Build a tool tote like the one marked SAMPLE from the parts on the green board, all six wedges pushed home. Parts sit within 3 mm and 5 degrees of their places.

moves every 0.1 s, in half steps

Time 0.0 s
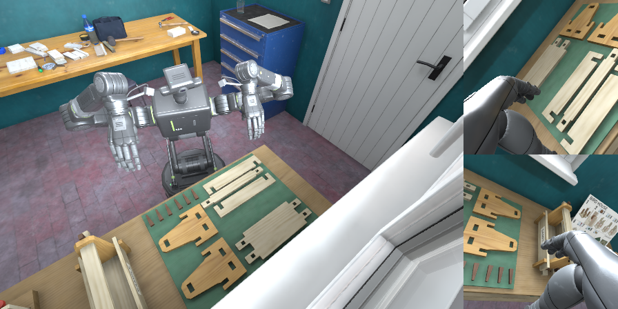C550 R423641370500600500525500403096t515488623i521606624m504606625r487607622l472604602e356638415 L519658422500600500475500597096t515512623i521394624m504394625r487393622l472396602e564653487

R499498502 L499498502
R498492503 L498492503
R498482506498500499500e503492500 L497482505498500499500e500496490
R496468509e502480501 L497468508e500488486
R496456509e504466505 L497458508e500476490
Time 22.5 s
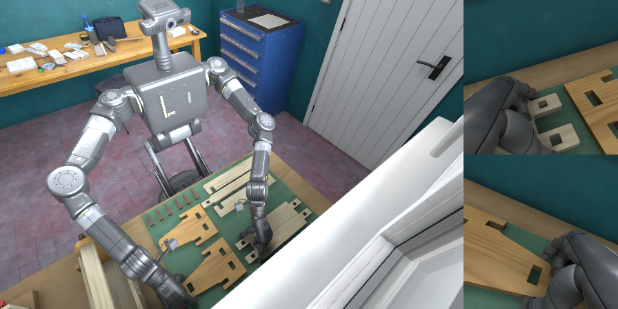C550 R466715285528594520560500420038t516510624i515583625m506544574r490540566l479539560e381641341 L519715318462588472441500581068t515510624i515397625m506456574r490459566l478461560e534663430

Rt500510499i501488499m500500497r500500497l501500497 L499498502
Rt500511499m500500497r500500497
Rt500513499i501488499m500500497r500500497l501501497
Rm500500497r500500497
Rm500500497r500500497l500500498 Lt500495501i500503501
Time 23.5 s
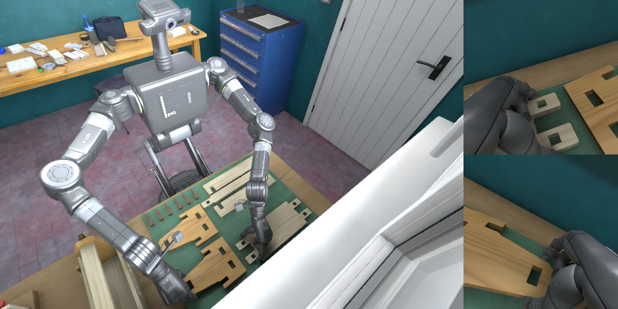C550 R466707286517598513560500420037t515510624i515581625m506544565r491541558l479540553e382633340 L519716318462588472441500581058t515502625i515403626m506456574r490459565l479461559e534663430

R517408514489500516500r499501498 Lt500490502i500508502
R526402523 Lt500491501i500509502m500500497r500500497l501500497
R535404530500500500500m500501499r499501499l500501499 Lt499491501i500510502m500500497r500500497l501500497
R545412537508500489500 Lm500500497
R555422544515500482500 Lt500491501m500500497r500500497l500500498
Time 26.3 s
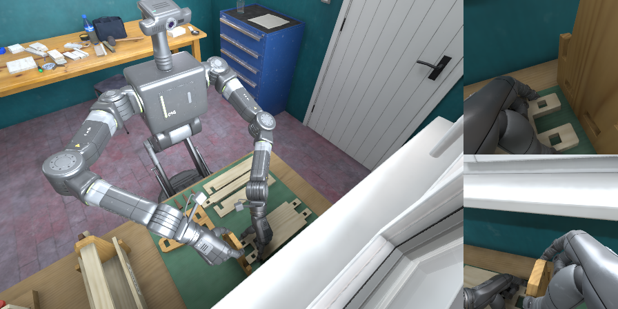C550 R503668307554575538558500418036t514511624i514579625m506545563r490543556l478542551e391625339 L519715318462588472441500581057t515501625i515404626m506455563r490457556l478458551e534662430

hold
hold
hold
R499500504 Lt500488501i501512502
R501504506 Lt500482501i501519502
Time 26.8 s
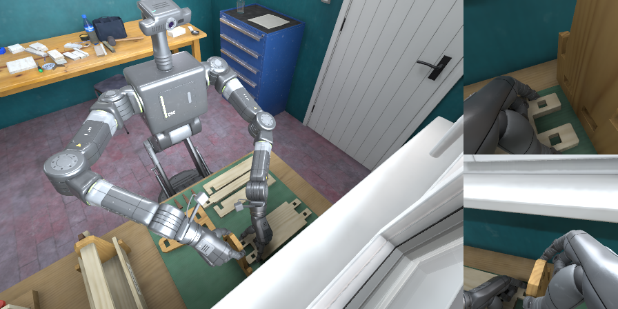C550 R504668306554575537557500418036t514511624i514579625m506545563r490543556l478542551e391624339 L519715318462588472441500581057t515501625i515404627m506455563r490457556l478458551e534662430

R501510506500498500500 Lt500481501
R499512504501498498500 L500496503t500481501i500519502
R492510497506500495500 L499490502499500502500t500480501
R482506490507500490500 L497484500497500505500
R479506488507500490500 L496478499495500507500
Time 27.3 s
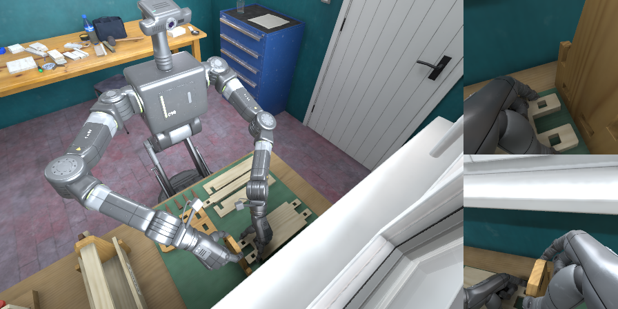C550 R502671305557571540558500418036t515511624i514579625m506545563r490543556l478542551e390629339 L519714318460587471441500581056t514501625i515405627m506455563r490457556l478458551e535662430

R484504491506500492500 L496476499495502507500
R492502497 L497474500495502507500
L497474500495500507500
L499480502495500507500
L499488502
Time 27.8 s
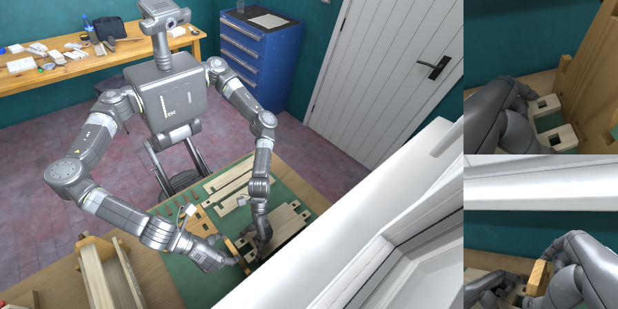C550 R500671304559569542558500418036t515511624i514579625m506545563r490543556l478542551e388632339 L518709317456584468441500581056t514501625i515405627m506455563r490457556l478458551e536661431

hold
L499494502
Lt503481501i501519501
hold
hold
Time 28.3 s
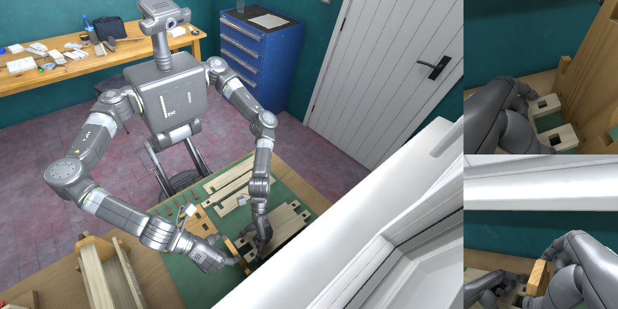C550 R500671304559569542558500418036t515511624i514579625m506545563r490543556l478542551e388632339 L517708317455584468442500581056t515501625i515406626m506455563r490457556l478458551e536661431

L498496499
R503500507 L497498498
R503500507499500502500 L494498498500498500500
L494498498
L492498497
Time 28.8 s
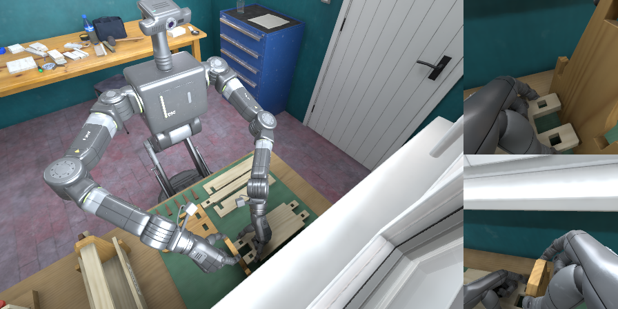C550 R500671304559569541558500418036t515511624i514579625m506545563r490543556l478542551e388631339 L516709316456584468441500581056t515501625i515405626m506455563r490457556l478458551e535661430

L494498498
L497500500501500498500
L499504502
L500504503501500498500
R504500505 L500504503501500498500
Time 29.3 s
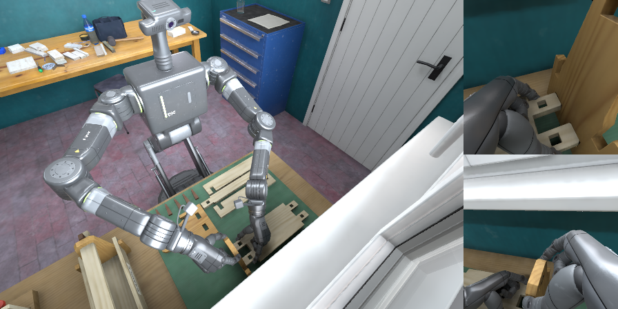C550 R500671304559569541558500418036t515511624i514579625m506545563r490543556l478542551e388631339 L515710315456584469441500581056t516501625i515406626m506455563r490457556l478458551e534661429

R510498510498500503500 L500502503
R516498516494500508500t499522497i503480497 L499502502501500498500t500480501
R519496518492498511500 L497502500
R520498517492500511500
R514498512494500508500e516476502 L497500500
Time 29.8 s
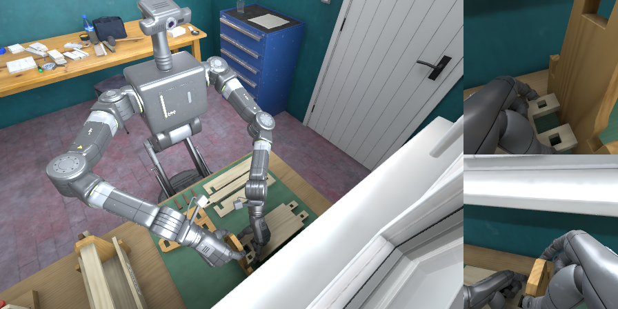C550 R504670306554575538558500418036t515511624i515580625m506545563r490543556l478542551e392627339 L515710315457585469441500581056t516501625i515406626m506455563r490457556l478458551e533661428

hold
L497500500
hold
R502500504
R509500509498500503500 L494502501
R512498514494500508500 L493504500
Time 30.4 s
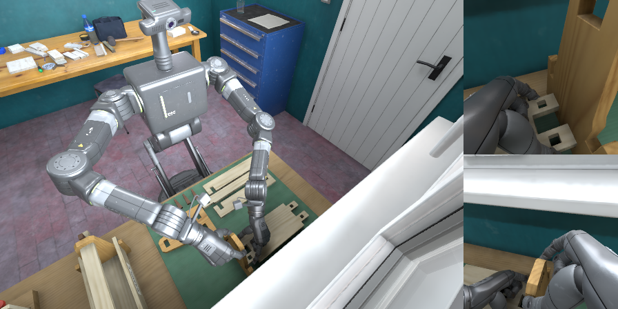C550 R505670307553577537558500418036t515511624i515580625m506545563r490543556l478542551e393624339 L515710315457585469441500581056t515501625i515406626m506455563r490457556l478458551e533661428

R516498516493498510500 L493504500
R515500513494498508500 L493502500
R515500513494500508500 L493502500
R514498512493500507500 L492500497
R512498514493500507500 L489500495
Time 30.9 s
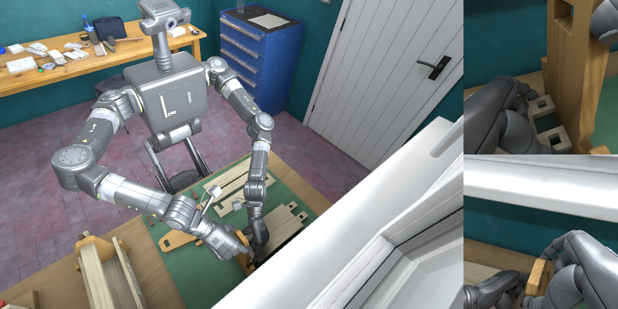C550 R509670310546582533558500418036t515511624i515580625m506545563r490543556l478542551e398620340 L514710315457585469441500581056t515501625i515405626m506455563r490457556l478458551e532661427

R514500512495500507500 L486500492
R509500509497500505500 L483500493
L481498492
hold
L492500497
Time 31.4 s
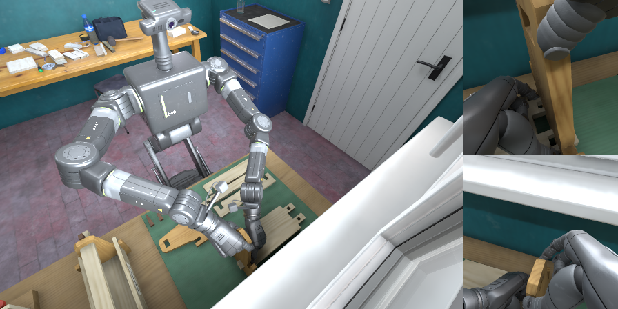C550 R510670311544585530558500418036t515511624i515580625m506545563r490543556l478542551e401618340 L511710313457585469441500581056t515501625i515405626m506455563r490457556l478458551e530661425

hold
Rt501522497i502479496
Lt502485501i501513502
Lt500495501i500504501
Lt500501500i500499500
Lt500501500
Lt500501500i500499500
Lt501502500i501498500
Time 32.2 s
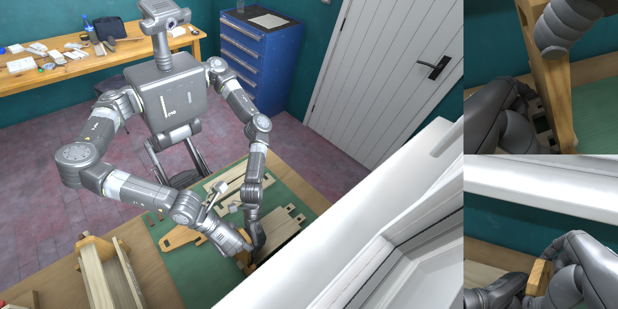C550 R510670311544585530558500418036t515511624i515579625m506545563r490543556l478542551e401618340 L511710312457585469441500581060t514503625i514403626m506455563r490457556l478458551e530661425

hold
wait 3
Lt502501500
L499496502
L502490504i501501500
L506478509
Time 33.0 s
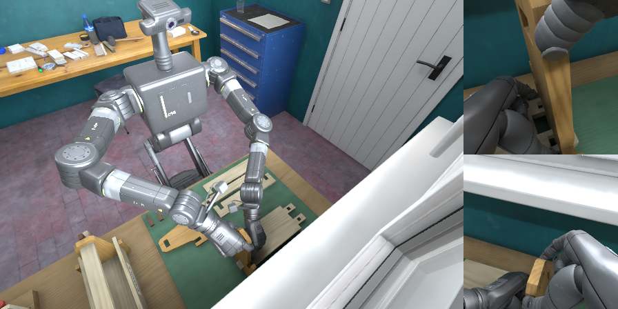C550 R510670311544585530558500418036t515511624i515579625m506545563r490543556l478542551e400618340 L511709313457585469441500581062t514506625i515402626m506455563r490457556l478458551e530661425

R498500503 L509468519t502500500
R496500502501500498500 L502466538t501500500m500500501
R494500498502500497500 L493470559t500501500i500498500m500501504r500500503l500500502e551498546
R494500498503500495500 L472480581499502502500t499502500i499497500m500502507r500502506l501502505e553508557
R494500498 L453488594i499497499m500501507r500504505l500501503e546518564
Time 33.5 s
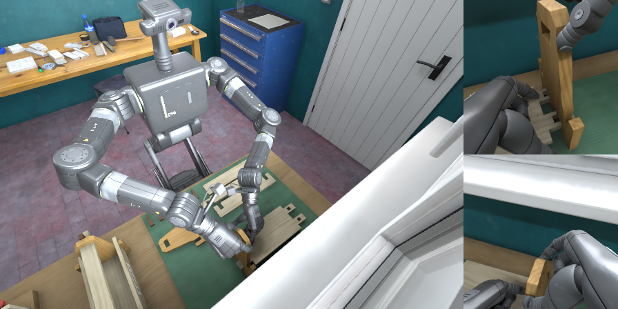C550 R509670310545583532558500418036t515511624i515579625m506545563r490543556l478542551e399619340 L510703324457585469441500581064t515507625i515400625m506456567r490457559l478459553e541661435

R494500501 L438494598t500502500m500500506r500502505l501502505e533524560
R494500501501500498500 L430496593m500500504r500499503e521526547
R497500500 L417498573500502503500i500497499m500500503r500499503l501501504e503526524
L401496550r500500502e484526498
L388494531498502503500e464526475
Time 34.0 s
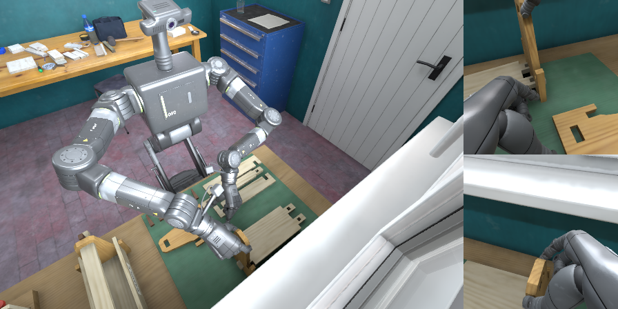C550 R509670310546583532558500418036t515511624i515580625m506545563r490543556l478542551e398620340 L488701345456584468442500581065t515508624i515402626m506457574r490459565l479461559e544667444

L381494519r500501501e452526461
L378494514499502502500e442524454
L381494509499502502500e437522451
L391494495e431516449
L402494473499502502500e426506445
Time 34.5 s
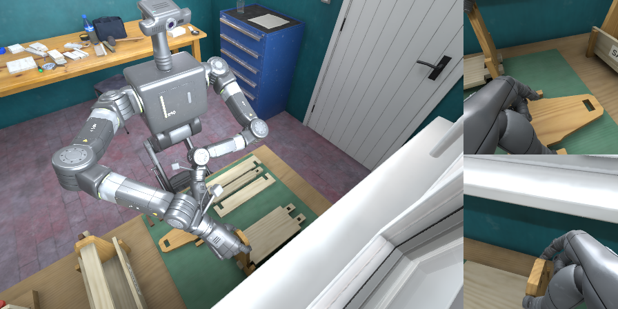C550 R508670310546583533558500418036t515511624i515580625m506545563r490543556l478542551e398620340 L458700345454583468443500582065t515509624i515401626m506457574r490460566l479461559e529673432

L418494443499502502500e425488440
L431496420e432458430
L445500415499500502500e439438430
L456508420e440450446
L473522444499500502500e449484472
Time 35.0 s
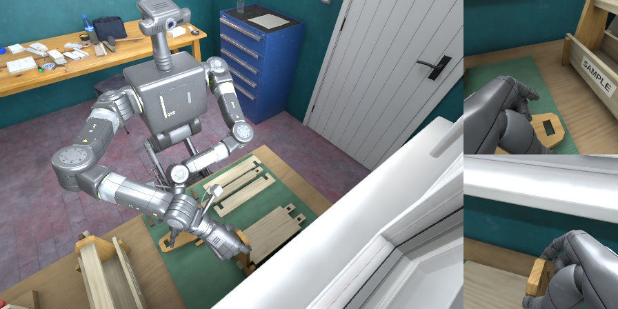C550 R508670310546582533558500418036t515511624i515580625m506545563r490543556l478542551e398620340 L441702326453582468443500583065t515509624i515401626m506457574r490460566l479461559e511664416

L485534470e462506491
L496532488
L500522497
L503510502
hold
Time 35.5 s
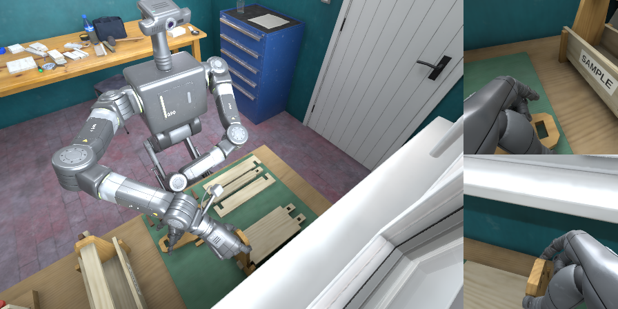C550 R509670310546583533558500418036t515511624i515580625m506545563r490543556l478542551e398620340 L440708323453582467444500583065t515509624i515401626m506457574r490460566l479461559e505666415

hold
hold
L502504501t500493500i500502499
L503514502t500488500i500508499
L503526502t500487500i500507499
L503532502t499488500i500505499
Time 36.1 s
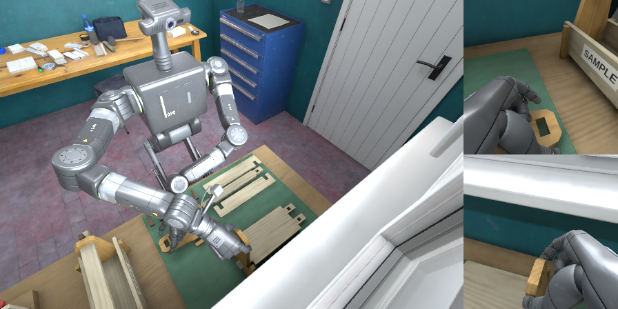C550 R509670310546583533558500418036t515511624i515580625m506545563r490543556l478542551e398620340 L441712323453582468443500582048t515496624i515410626m506457574r490460566l479461559e505668416

L500526503t499487500i500506499
L500518503t500489500i500511500
L500508503t500501500i500511500
Lt500499500i500501500
Lt500494500i501503500m500500498r500500499l500500499
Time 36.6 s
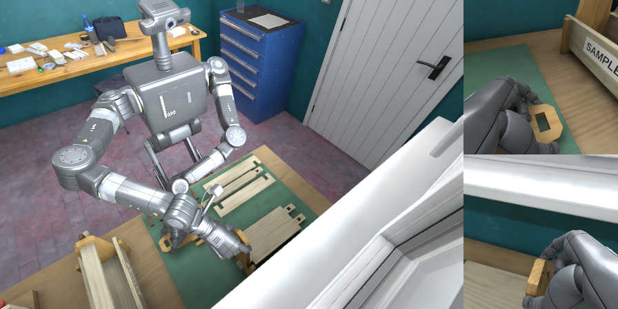C550 R509670310546583533558500418036t515511624i515580625m506545563r490543556l478542551e398620340 L441715323453582467444500583038t516490624i515417626m506457574r490460566l479461559e504670417

Lt500487499i501506500m500500497r500500497l500500497
Lt499488499m500500497l501500497
R500500503 Lt499487498i501511499m500500497r500500497
Lm500500497r500500497l501499498
Lm500500497l501500498
L502498501m500500497r500500497l500500498
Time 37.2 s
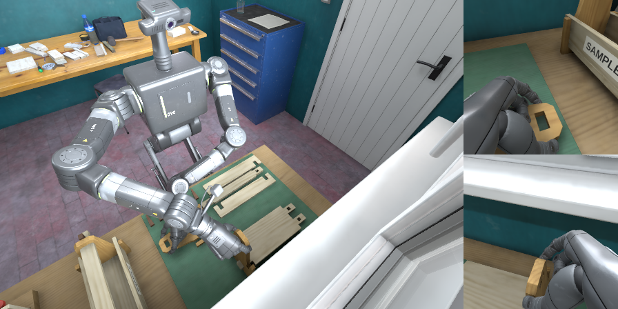C550 R509670310546583533558500418036t515511624i515580625m506545563r490543556l478542551e398620340 L441716323452582468443500582036t516487624i516417625m506456568r490460561l479460555e504670417

L502490501498498503500t498488499m500500497l500500498
L503480502494500508500m500500497r500499497l500500498e513498502
L502462504489500516500e526500508
L504444505483500520500t500488499m500499497l500499498e534504514
L509424509482500522500e538502515
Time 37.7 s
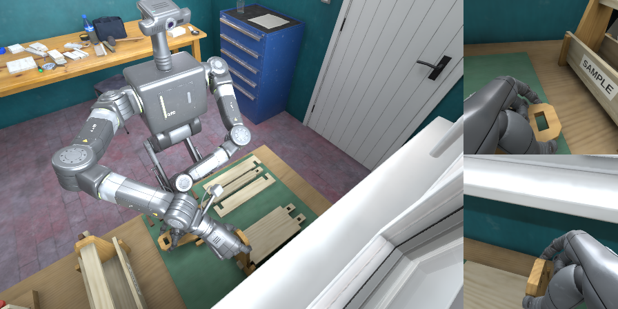C550 R509670310546582533558500418036t515511624i516580625m506545563r490543556l478542551e398620340 L441707323444573461443500582036t514487624i516416625m506456564r490459557l479460552e509670419

L515412513486500520500t501488499r499499499e547480509
L525404520491500513500e558454501
L533406526e560444501
L546412535502502497500r500499499l500499499e560444505
L558418543508502489500e562436509
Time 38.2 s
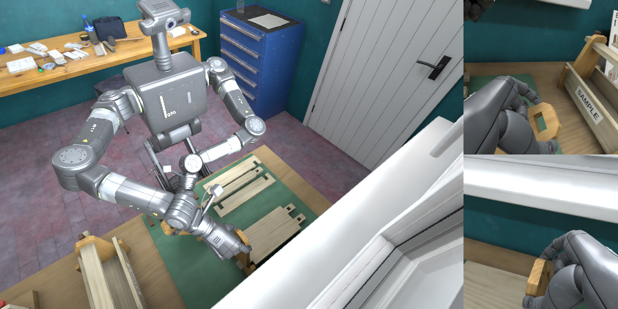C550 R509670310546582533558500418036t515511624i516580625m506545563r490543556l478542551e398620340 L448686328439567457443500582035t514486624i516417625m506455563r490458557l478459551e523660420

L566430549513500482500
L572440553516500477500
L574454555518500474500
L572468553518500474500e546436522
L563482546519500477500
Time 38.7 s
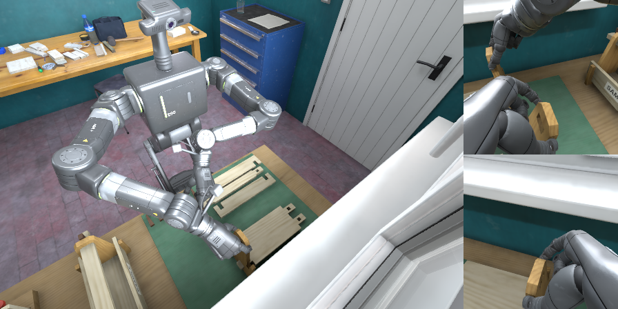C550 R509670310546583533558500418036t515511624i516580625m506545563r490543556l478542551e398620340 L468672342455583468443501582035t515486624i516416625m506455563r490458556l478458551e537644425

Rt502522497 L553490540517500480500
L534498529513502485500
L519502518507502490500
L510504510
hold
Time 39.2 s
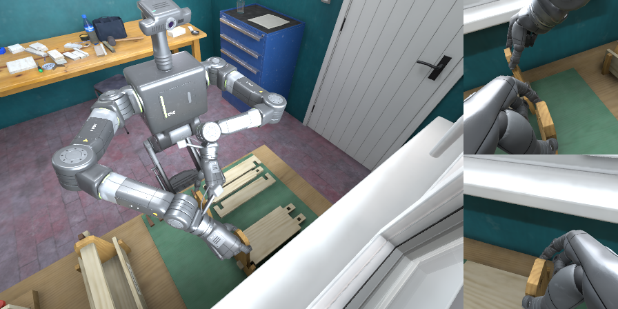C550 R509670310546583533558500418036t516511624i516580625m506545563r490543556l478542551e398620340 L476670347463589474443501582035t516485624i516415625m506455563r490458556l478458551e542638428

L499504502503500500500
hold
hold
Rt501517498i501484498 L498496503t501488498i500515499r500499500
Rt500506500i500495500 L500488503t501482497i500521498
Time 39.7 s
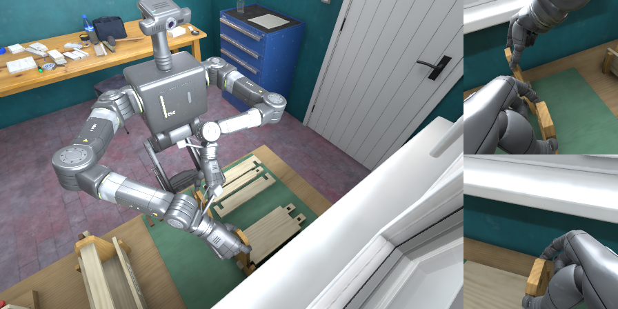C550 R509670310546583533558500418036t516511624i516580625m506545563r490543556l478542551e398620340 L476670347464590475443500582035t515485624i516416625m506455563r490457556l478458551e542637428

Rt500499500i500501500 L509472504t502481497
Rt500499500i500501500 L528458505499500502500t502479496i502522497
Rt500498500i500502500 L558456511e535478537
Rt500498500i500502500 L586462517498498503500e549484556
Rt500495500i500506500m500500502r500499501l500499501 L608466520497498505500e554492570
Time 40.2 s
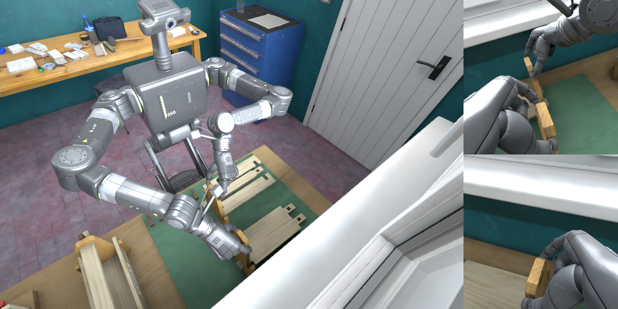C550 R509671310546583533558500418041t516508625i516583625m506545563r490543556l478542551e398620340 L489661349462589474443500582034t516485624i515417625m506455563r490457556l478458551e548633435

R501492506t500490500i500511500m500499506r500498504 L617470521e554498580
R497482508t499486500i499515500m500498507r500499503l501498505 L622470522498500503500e547498579
R493472510t499486499i500513500m500499507r500499507l501499503 L620472521497500505500e539498576
R489464516i500510499m500500505l501499506 L620478521497498505500e535502576
R488458524 L620482521495498504500t500479496e526502567
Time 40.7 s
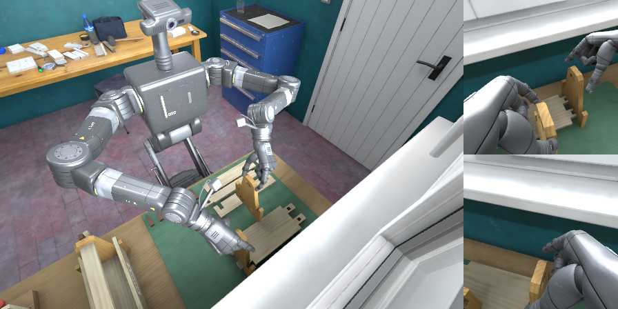C550 R507665312546583532558500418067t515490624i515602625m506543573r490541564l479539557e396617340 L521655354459587471442500581034t516485624i515417625m506455563r490457556l478458551e560633455

R501466533m500501502r500500502l500499504 L620492521496498502500e521508564
R523482541m500500501r500500502l500500502e518476505 L622504522498498503500e516512558
R556502552499498502500m500500501e553482508 L620514521497498505500e512514550
R580518556e578490511 L621518519e509514543
R594528561499500502500e595498515 L621520519498500503500e505514531
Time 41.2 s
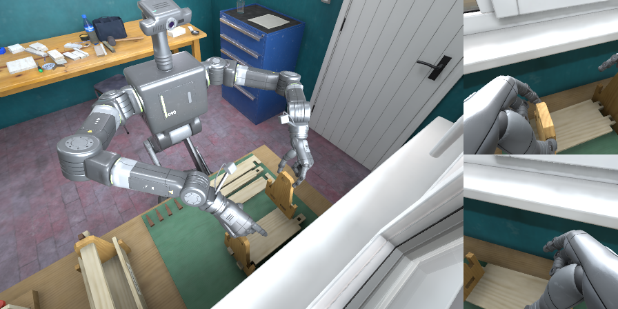C550 R520665324545583532558500419069t515490624i515604624m506543574r490541566l478539560e404612342 L552658358457584469441500581034t514485624i515417625m506455563r490457556l478458551e564636470

R598534562e603506521 L620520521497498505500
R595540559499500502500e602514525 L613522521
R587554557e599528530 L599526519496498502500e500512503
R582564553e593540534 L571528513t503479496e497516500
R578570550498500499500 L543528508e497516493
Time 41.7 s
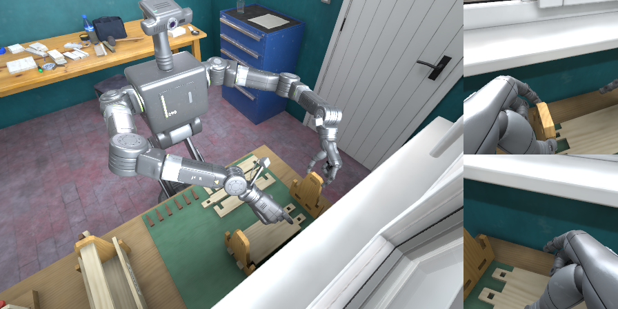C550 R544679339544584532558501419069t515490624i515604624m506543574r490541566l479539560e430616348 L578665363454582466440500580034t514485624i515417625m506455563r490457556l478458551e565639474

R574578547497500500500 L515528503500500500500e497516493
R574576547 L503516500e498508496
R569574544e574586555 L496506499
R560574540e564604555
R540572526e543598550
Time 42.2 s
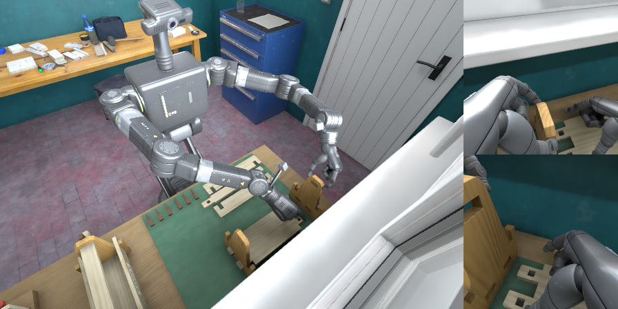C550 R563699350543584532559500419069t515490624i515604624m506543574r490541566l479539560e449636361 L579669363454582466440500580034t515485624i515417625m506455563r490457556l478458551e564642473

R522562513e528580544 L497494500
R505544503e515556528
R497526500e510532517
R496512499e505516511
Re504508508
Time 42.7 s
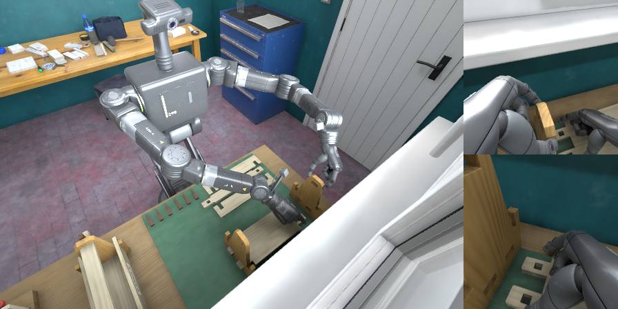C550 R565708351543584531558500419069t515490624i515604624m506543574r490541566l479539560e453648367 L579669362454582466440500580034t515485624i515417625m506455563r490457556l478458551e564642473

hold
R497496500499500502500
hold
R496496502
hold
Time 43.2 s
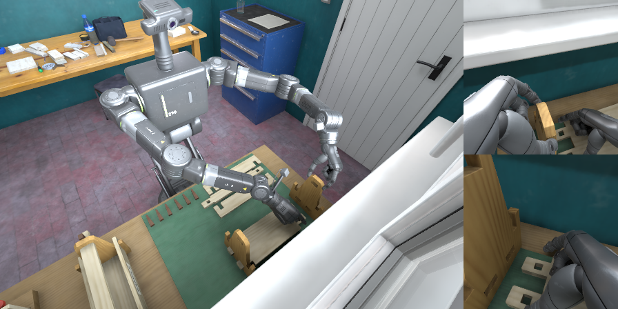C550 R565708351543585531558500419069t515490624i515604624m506543574r490541566l479539560e453648368 L579669362454582466440500580034t515485624i515417625m506455563r490457556l478458551e564642473

R494496501
hold
hold
hold
R494496501 L494496501
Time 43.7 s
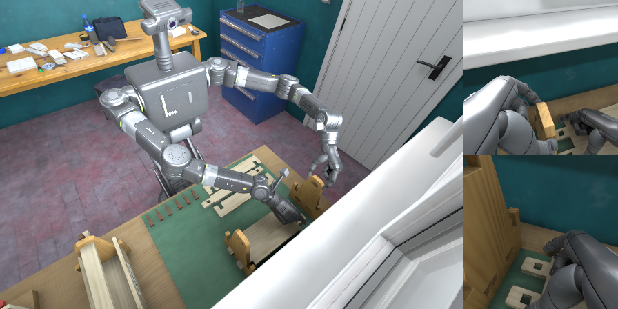C550 R565708350543585531558500419069t515490624i515604624m506543574r490541566l479539560e453648368 L579669362454582466440500580034t515485624i515417625m506455563r490457556l478458551e564642473

R493496500 L493496500
hold
hold
hold
R496504499 L497496500
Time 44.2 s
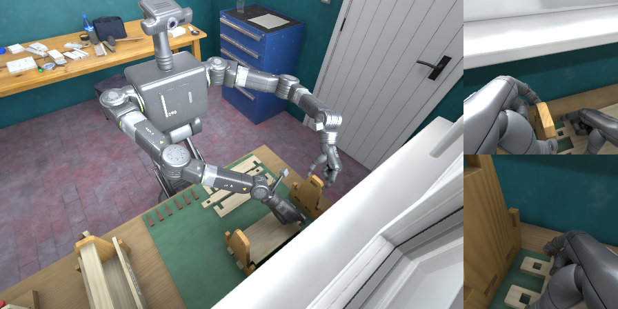C550 R564708350543585531558500419069t515490624i515604624m506543574r490541566l479539560e453648367 L579669362454582466440500580034t515485624i515417625m506455563r490457556l478458551e564642473

R496512499501502498500
R496522502e501530513
R496528502e503538517
R496526502e505532521
R497514500e506518516
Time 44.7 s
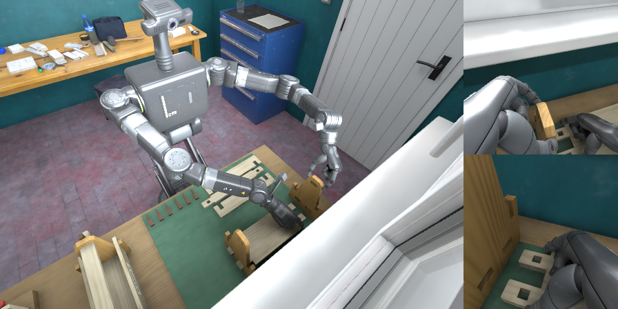C550 R564714350543585531558500418069t515490624i515604624m506543574r490541566l479539560e453654370 L579669362454582466440500580034t515485624i515417625m506455563r490457556l478458551e564642473

R496506502e503510510
Re502504504
hold
hold
Rt500505501i500494501
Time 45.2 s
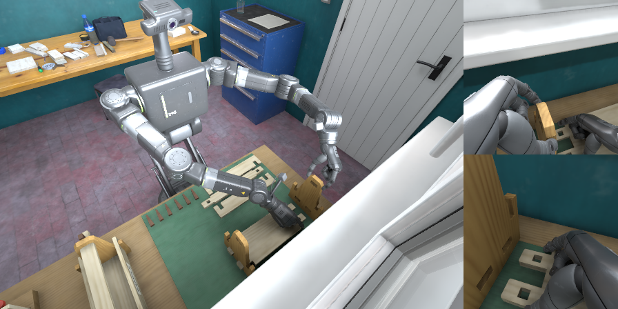C550 R564715350543585530558500418069t515490624i515604624m506543574r490541566l479539560e453655371 L579669362454582466440500580034t515485624i515417625m506455563r490457556l478458551e564642473

Rt500511501i500488501
Rt500514501i500487501
Rt500505501i500495501
Rt500510502i500489502m500500497r500500497l500500498
Rt500518502i501481502
